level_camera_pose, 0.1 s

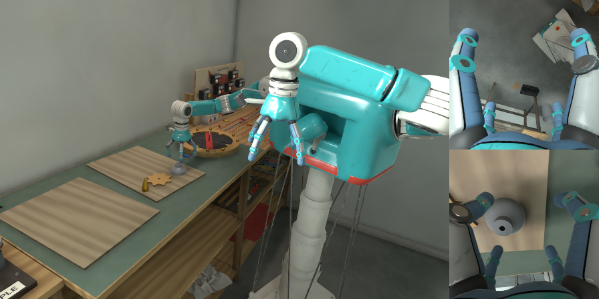R -158 576 1224, 0 100 1, 99 0 11, 94, tips 0 -54 123, 54 0 123, 0 54 123, -54 0 123. L 131 262 618, 0 100 0, -65 0 76, 126, tips 0 73 123, 73 0 123, 0 -73 123, -73 0 123. Base. Camera 1504, 3 40 92, 100 -7 0
R460644556500600501599500511094t500500500i500500500m500500500r500500500 L533565404500600500435500576126t500500500i500500500m500500500r500500500 B500500500

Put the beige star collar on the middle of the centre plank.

R451644542500600500599500514095t500501500
